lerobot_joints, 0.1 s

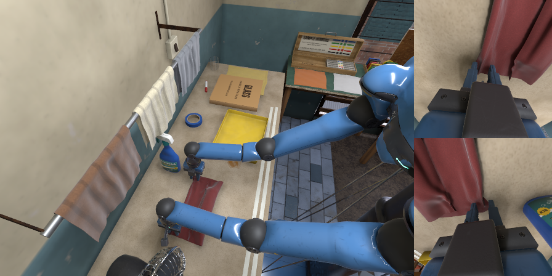R joints -10 45 44 0 -90 -79, 672 -115 863, 0 0 -100, 100 -3 0, 26. L joints -5 46 42 0 -89 -87, 683 168 863, 0 0 -100, -100 3 0, 27. Torso joints 691. Base. Camera 449 448 1845, 18 -64 -75, -97 -26 -1
{"right_j1.pos": -9.7, "right_j2.pos": 45.2, "right_j3.pos": 44.5, "right_j4.pos": -0.1, "right_j5.pos": -89.8, "right_j6.pos": -78.7, "right_grip.pos": 28, "left_j1.pos": -4.6, "left_j2.pos": 46.3, "left_j3.pos": 42.4, "left_j4.pos": -0.3, "left_j5.pos": -88.7, "left_j6.pos": -87.1, "left_grip.pos": 29, "t1.pos": 690.6, "forward.pos": 0.0, "left.pos": 0.0, "turn_left.pos": 0.0}

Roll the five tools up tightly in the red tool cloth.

{"right_j1.pos": -9.5, "right_j2.pos": 45.4, "right_j3.pos": 43.0, "right_j4.pos": 0.4, "right_j5.pos": -88.3, "right_j6.pos": -78.4, "right_grip.pos": 28, "left_j1.pos": -4.6, "left_j2.pos": 46.8, "left_j3.pos": 40.2, "left_j4.pos": -0.3, "left_j5.pos": -86.9, "left_j6.pos": -87.1, "left_grip.pos": 29, "t1.pos": 690.6, "forward.pos": 0.2, "left.pos": -0.1, "turn_left.pos": 0.0}
